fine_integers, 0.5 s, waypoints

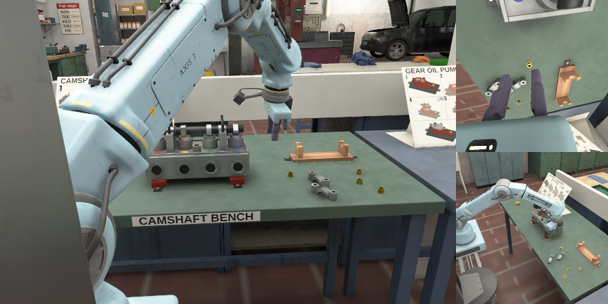R 648 -322 144, 19 7 -98, 97 12 20, 31. Base. Camera -208 -170 395, 94 -4 -34, -5 -100 -2
64821,-32205,14435,19972,22761,2687,3091,0,0,0

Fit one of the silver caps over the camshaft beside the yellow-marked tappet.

63625,-41134,9187,27765,13278,5666,3090,1,12,1
